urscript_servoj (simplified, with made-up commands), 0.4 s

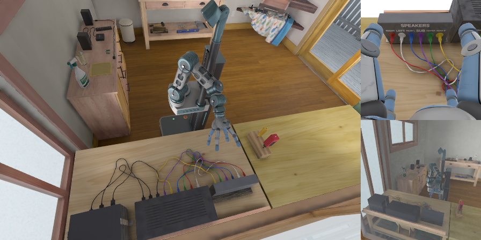R joints -63 -69 4 120 32 12 158, -43 598 212, 0 76 -64, 71 -45 -54, 160, tips 0 -93 158, 94 0 158, 0 94 158, -93 0 158. Torso joints 556. Base. Camera 362 961 1083, -18 -54 -82, -97 23 7
servoj([-1.1039, -1.2098, 0.0766, 2.0912, 0.5546, 0.2157, 2.7585])
rq_move(0)
set_thumb([0.000, -0.093, 0.158])
set_index([0.094, 0.000, 0.158])
set_middle([0.000, 0.094, 0.158])
set_ring([-0.093, 0.000, 0.158])
set_torso([0.556])
set_base([0.000, 0.000, 0.0000])

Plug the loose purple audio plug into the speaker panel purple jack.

halt
